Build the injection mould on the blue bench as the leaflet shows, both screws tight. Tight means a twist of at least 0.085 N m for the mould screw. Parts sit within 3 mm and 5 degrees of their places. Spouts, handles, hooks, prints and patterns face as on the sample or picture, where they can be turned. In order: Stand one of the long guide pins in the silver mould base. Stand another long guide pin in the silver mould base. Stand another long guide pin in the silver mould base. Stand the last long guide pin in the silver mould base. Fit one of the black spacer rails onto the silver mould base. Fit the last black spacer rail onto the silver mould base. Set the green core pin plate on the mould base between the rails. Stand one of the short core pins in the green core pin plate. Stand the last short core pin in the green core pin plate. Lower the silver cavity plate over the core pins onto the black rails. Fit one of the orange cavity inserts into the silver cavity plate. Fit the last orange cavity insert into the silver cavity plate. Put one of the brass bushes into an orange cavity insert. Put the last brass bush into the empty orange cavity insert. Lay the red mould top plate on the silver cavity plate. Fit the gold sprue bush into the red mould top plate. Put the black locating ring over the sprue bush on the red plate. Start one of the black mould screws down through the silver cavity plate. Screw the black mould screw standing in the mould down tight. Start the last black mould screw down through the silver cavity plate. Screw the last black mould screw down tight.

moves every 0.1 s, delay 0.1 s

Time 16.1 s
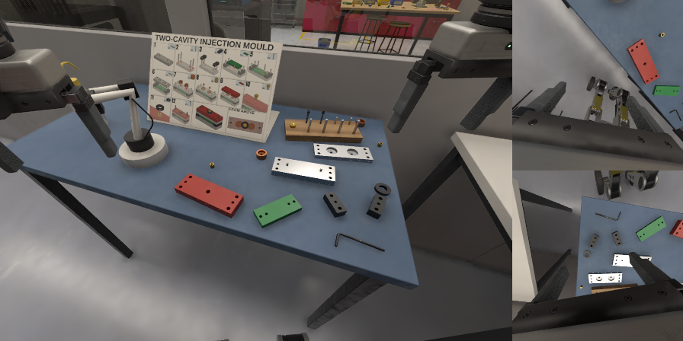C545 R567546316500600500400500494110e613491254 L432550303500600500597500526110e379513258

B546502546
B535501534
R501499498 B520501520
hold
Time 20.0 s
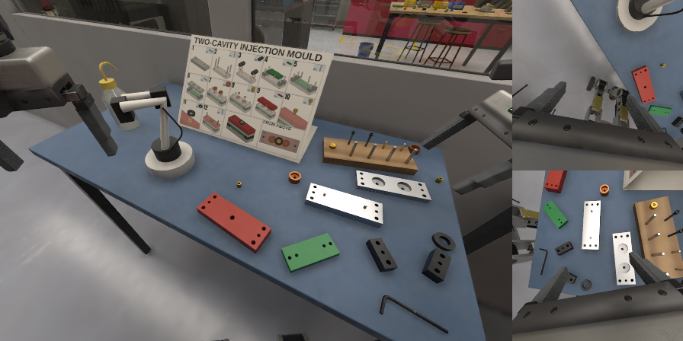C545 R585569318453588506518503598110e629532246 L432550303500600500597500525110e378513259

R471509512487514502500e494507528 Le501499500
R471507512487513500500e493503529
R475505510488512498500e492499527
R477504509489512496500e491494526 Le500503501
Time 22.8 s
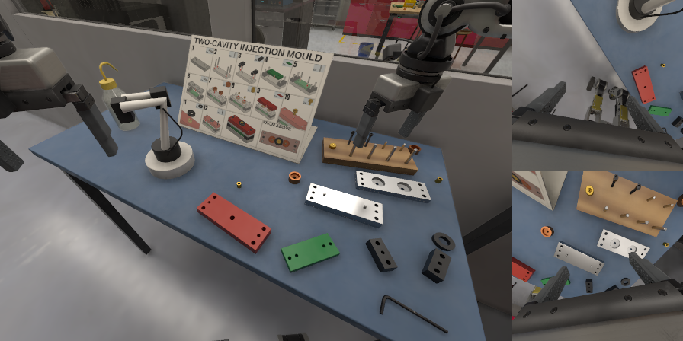C545 R566567337500600500595500531102e609506279 L432550303500600500597500526110e378513259

R503509530500500500460
R504512537500500500463
R505514541
R504516536
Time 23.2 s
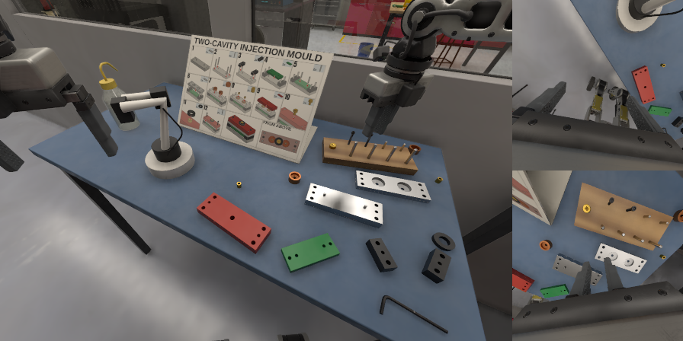C545 R568570349500600499595500531025e603508287 L432550303500600500597500526110e378513259

R503517526
R502515514
R501512506
R500507501
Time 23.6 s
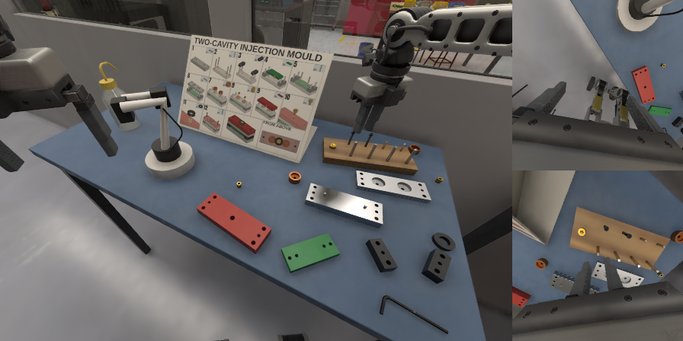C545 R569577360500600499595500531025e596513294 L432550303500600500597500525110e378513259

hold
R500500500
hold
hold
hold
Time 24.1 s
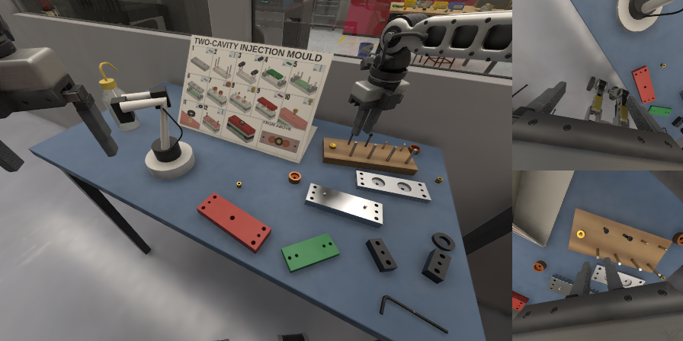C545 R569579361500600500595500531025e596513295 L432550303500600500597500526110e378513259

R500505500e499498500
R500511500500499500500
R500517500
R500520500
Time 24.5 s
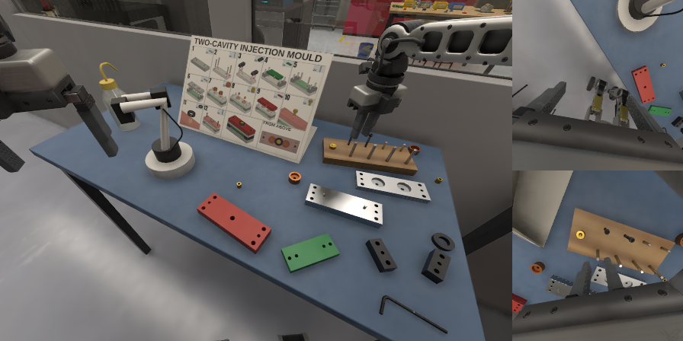C545 R569582361500600500595500532025e596514295 L432550303500600500597500526110e378513259

R501519500
R500516500
R500513499
R500509500
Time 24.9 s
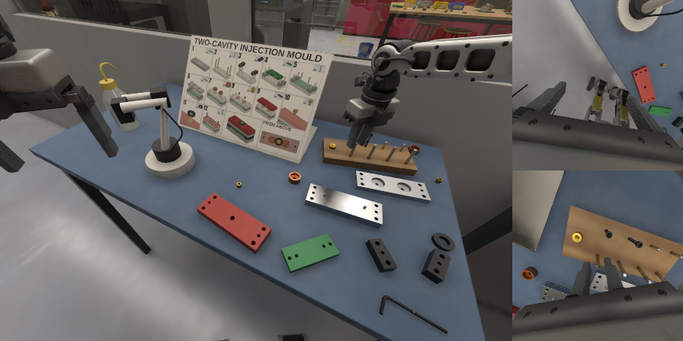C545 R569590361500600500595500532025e596517296 L432550303500600500597500526110e378513259

R500505500
R500502500
hold
hold
R500500500500500500475
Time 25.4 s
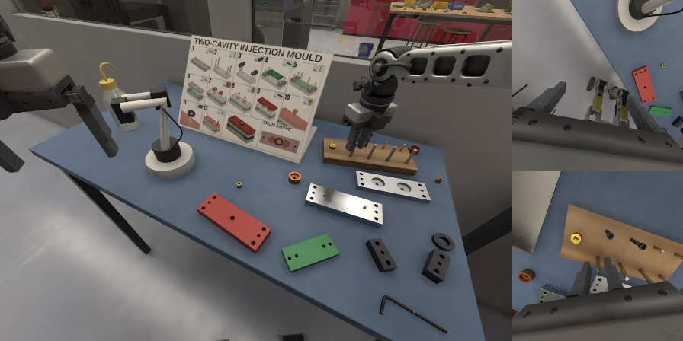C545 R569592361500600500595500532025e596518296 L432550303500600500597500526110e378513259

hold
hold
hold
R500496500
R500490500
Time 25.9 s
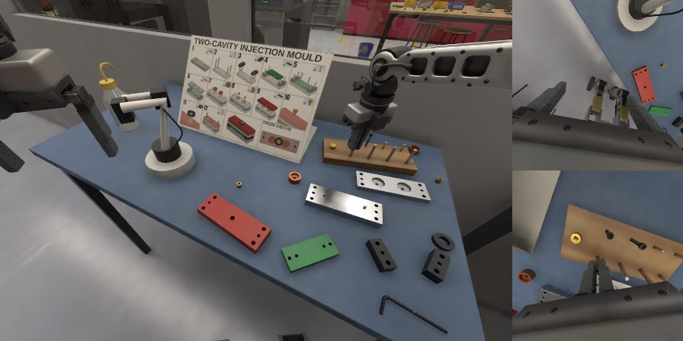C545 R569592361500600500595500532006e596518296 L432550303500600500597500526110e378513259

R500483500
R500478500
R497472498
R493468493
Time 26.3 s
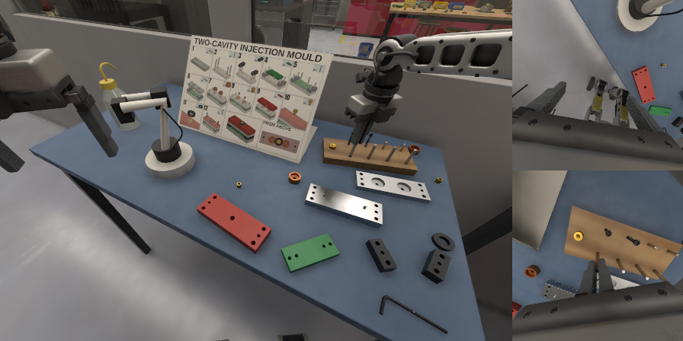C545 R569585361500600500595500532006e596516295 L432550303500600500597500526110e378513259

R483474484
R471488474
R464499468e502488494
R462504465e499489496
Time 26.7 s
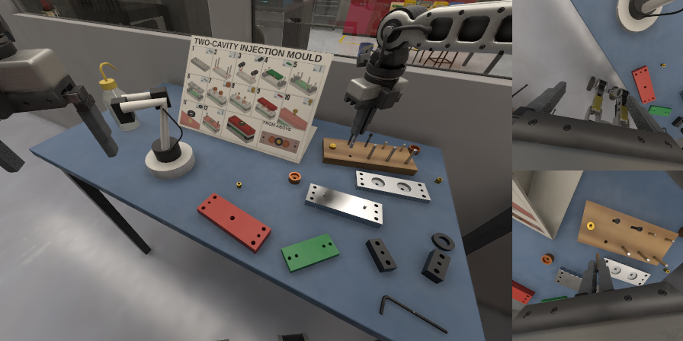C545 R562576354500600500595500532006e598510292 L432550303500600500597500526110e378513259

R461505465
R462505465
R466507469
R473513475
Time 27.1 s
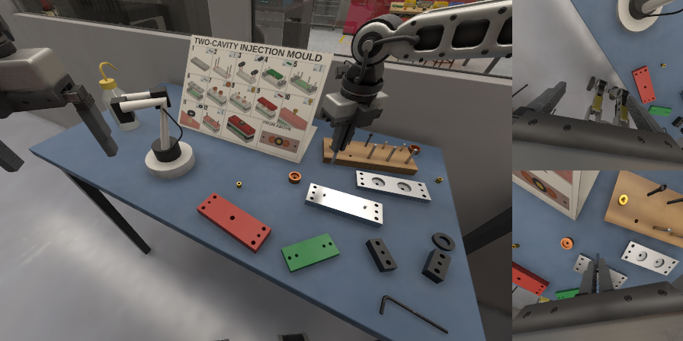C545 R546577339500600500595500532006e597506291 L432550303500600500597500526110e378513259

R482516484
R492515493
R498510498
hold
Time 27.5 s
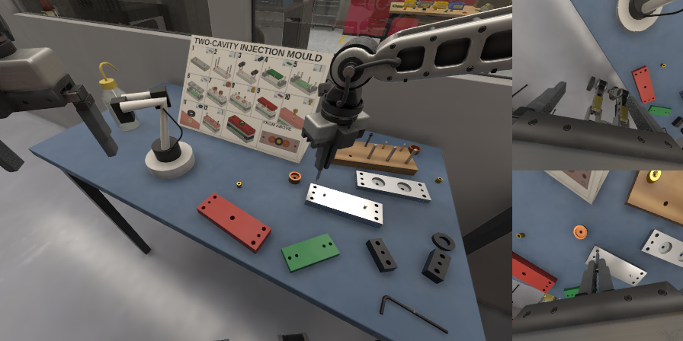C545 R537583332500600500595500532006e594506293 L432550303500600500597500526110e379513259

R500501500
hold
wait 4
R500505500
R500510500
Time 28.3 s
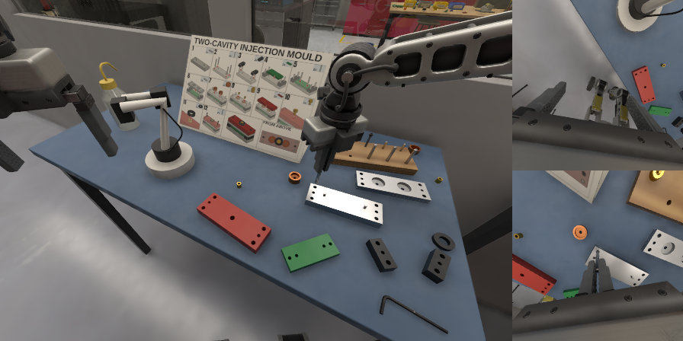C545 R537584332500600500595500532006e594507294 L432550303500600500597500526110e378513259

R500511500
R500508500500500499500
R500507500
R500508500
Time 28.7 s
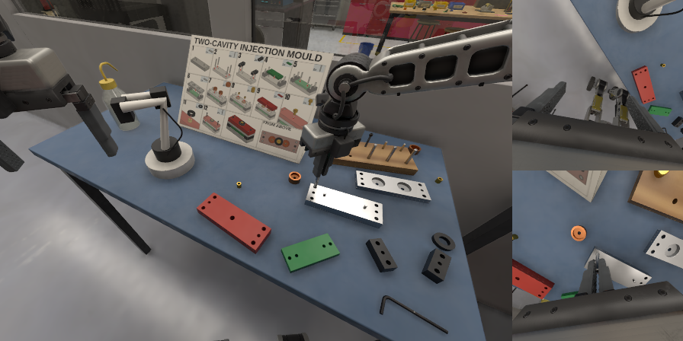C545 R537588332500600500595500532006e594509295 L432550303500600500597500526110e378513259

R500510500
R500512500
R501513500
R501514500e499503502
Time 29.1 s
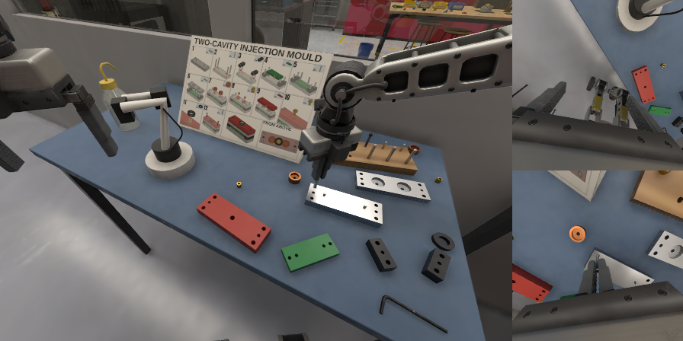C545 R537591332501600500595499532006e593510296 L432550303500600500597500526110e378513259

R501514500e497503503
R501517500
R501521500
R501523500
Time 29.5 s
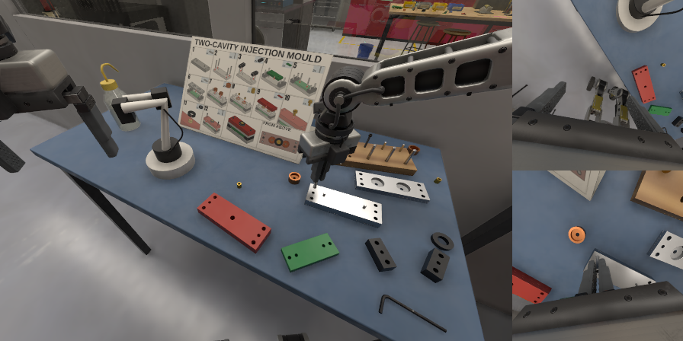C545 R537593333501600501595499532007e593510297 L432550303500600500597500525110e379513260

R501521499
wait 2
R501514499
R501508499
R501503499
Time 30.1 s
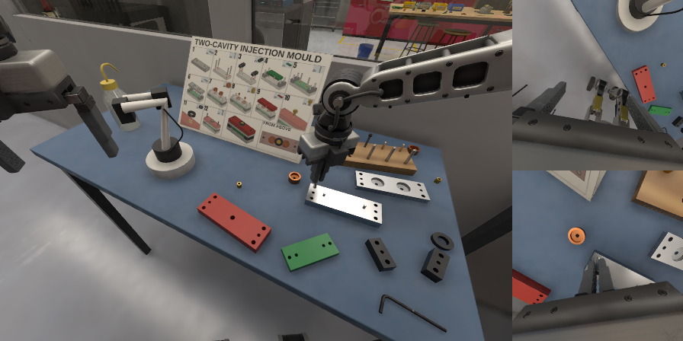C545 R537593333501600501595499532006e593510297 L432550303500600500597500526110e378513259

R501499499
R501498499
hold
hold
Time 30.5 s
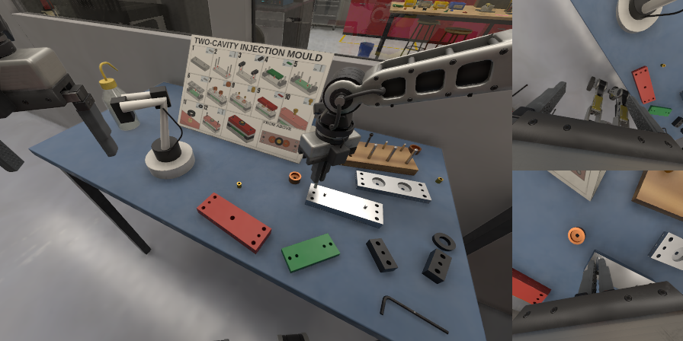C545 R537593332500600500595500532006e593510296 L432550303500600500597500526110e378513259

hold
R500499499500501500512
R500500499
hold
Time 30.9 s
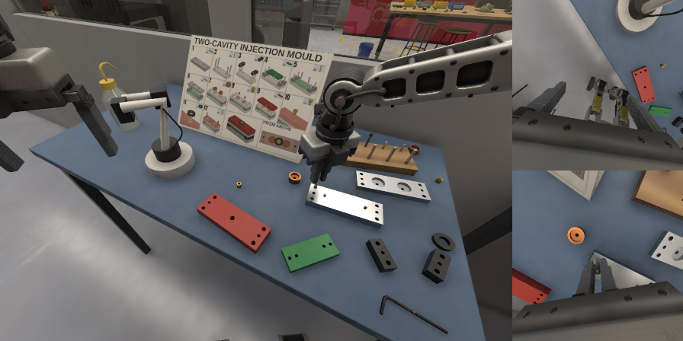C545 R537593332500600500595500531019e593510296 L432550303500600500597500525110e378513259

hold
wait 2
R500494500
R500488500
R500481500
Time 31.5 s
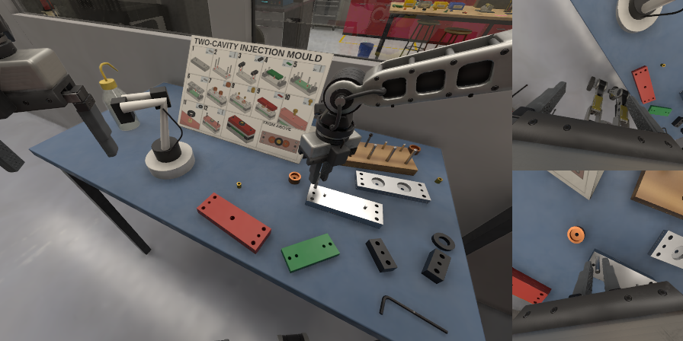C545 R537592332500600500595500531018e593510295 L432550303500600500597500525110e378513259

R501476501
R504471503
R510470507500500500503
R523477514e510494490
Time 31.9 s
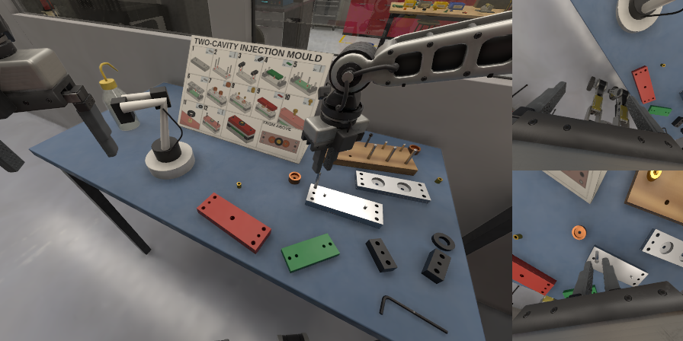C545 R538582332500600500595500531018e595506293 L432550303500600500597500526110e378513259

R535486521e513499490
R542493525500500500503e513503491
R543496526500500500504e511507494
R543497526
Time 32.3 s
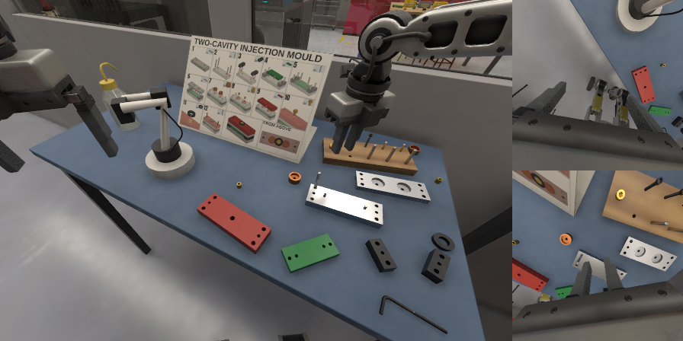C545 R551575340500600500595500531024e600506289 L432550303500600500597500526110e378513259

R543498526
R543498526
R541499525
R534504520
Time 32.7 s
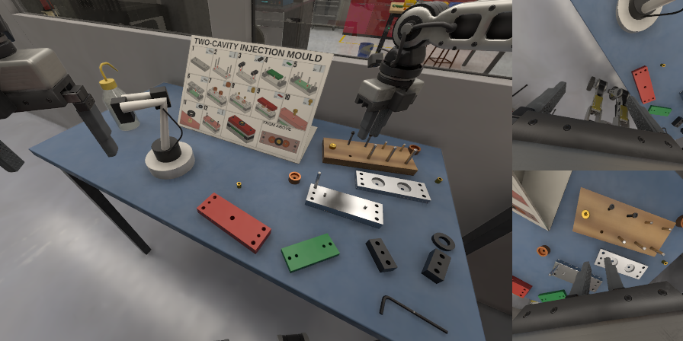C545 R570574351500600500595500531025e603509288 L432550303500600500597500526110e378513259

R525511515
R514513509
R506512504
R501507501
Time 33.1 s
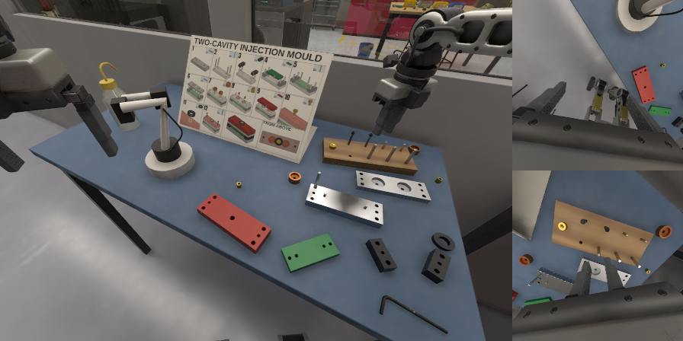C545 R581577358500600500595500531025e602513290 L432550303500600500597500526110e378513259

hold
R500500500
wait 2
R500506499
R499512499
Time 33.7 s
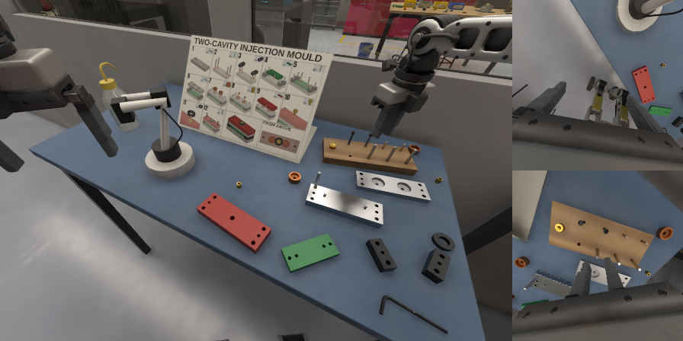C545 R582579358500600500595500531025e602514290 L432550303500600500597500526110e378513259

R500517499
R500519500
R500519500
R499518500e498504503
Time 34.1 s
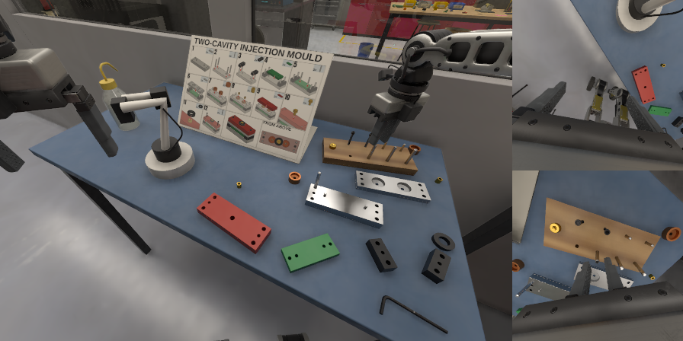C545 R582585358500600500595500531025e603516290 L432550303500600500597500526110e378513259

R499514500
R500509500
R500505500
hold
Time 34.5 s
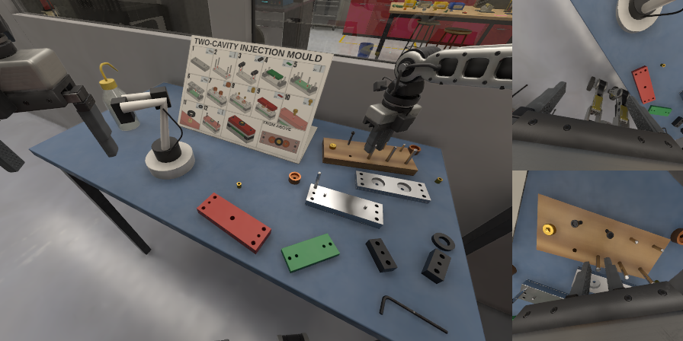C545 R581592358500600500595500531025e602518291 L432550303500600500597500525110e378513259

hold
hold
R500499500500500500475
hold
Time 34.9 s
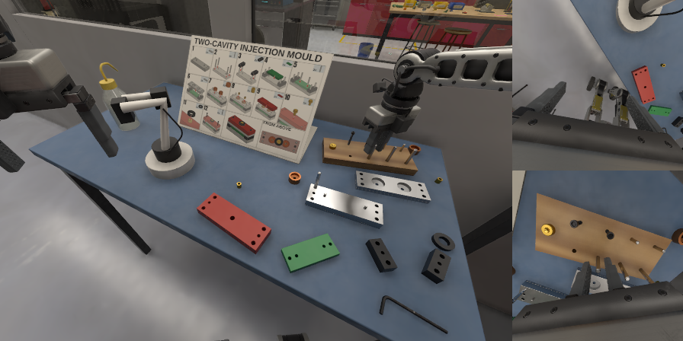C545 R581592358500600500595500531023e602518292 L432550303500600500597500526110e378513259

hold
hold
R501497500
R501491500
R500484500
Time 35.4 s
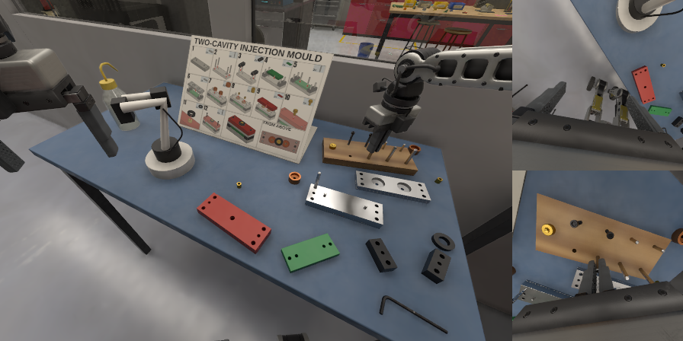C545 R581592358500600500595500531006e602518291 L432550303500600500597500526110e378513259

R499478500
R499473497
R498469491
R495474479
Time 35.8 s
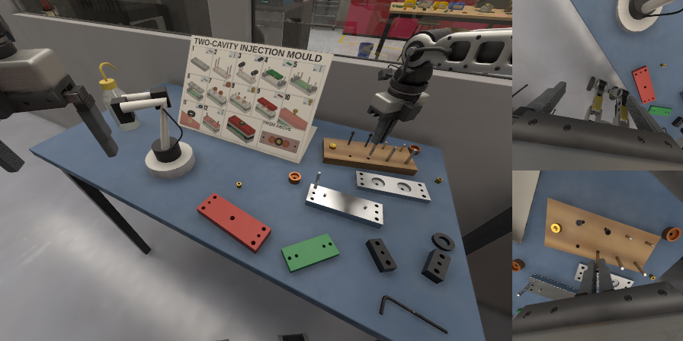C545 R581583357500600500595500531006e603515290 L432550303500600500597500526110e378513259

R490487464e522498477
R488499454
R487503452
R487504451
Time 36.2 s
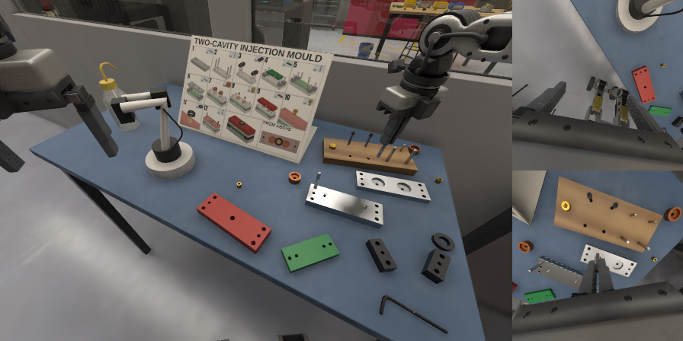C545 R578576344500600501595499531006e611513280 L432550303500600500597500525110e378513259

R487505451
R488509456
R490514466
R494517478
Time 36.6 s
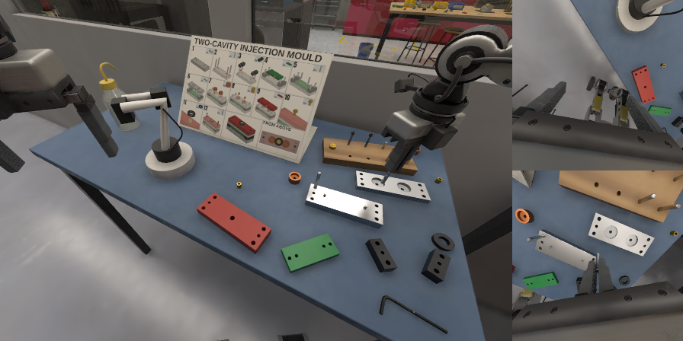C545 R572578324500600501595499531006e619516270 L432550303500600500597500526110e378513259

R497515489
R499510496
R500505500
hold
